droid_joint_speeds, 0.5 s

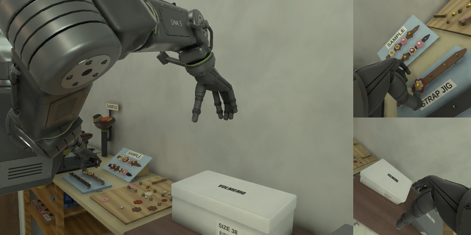R joints 36 121 -12 124 111 -64 26, 374 -370 419, 0 0 -100, 100 0 0, 81, tips 13 -10 103, 18 89 104, 3 90 105, -11 90 102, -24 88 86. L joints 85 84 -116 97 65 -25 29, 476 465 54, 0 0 -100, -100 1 0, 30, tips 13 -10 91, 13 -67 92, 6 -37 63, -8 -34 56, -18 -32 50. Torso joints 759. Base. Camera -104 -767 494, 68 72 -13, 73 -68 2

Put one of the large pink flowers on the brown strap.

[-0.01, 0.00, 0.01, 0.00, 0.00, 0.00, 0.00, 0.00, 0.000, 0.000, 0.000, 0.000, 0.000, 0.000, 0.000, 0.000, 0.000, 0.000, 0.000, 0.000, 0.000, 0.000, 0.000, -0.09, -0.10, 0.03, 0.71, -0.98, -0.55, 1.27, 0.64, 0.001, -0.009, 0.003, 0.000, 0.004, 0.000, 0.000, 0.000, 0.000, 0.000, 0.000, 0.000, 0.000, 0.000, 0.000, -0.001, 0.000, 0.000, 0.000]
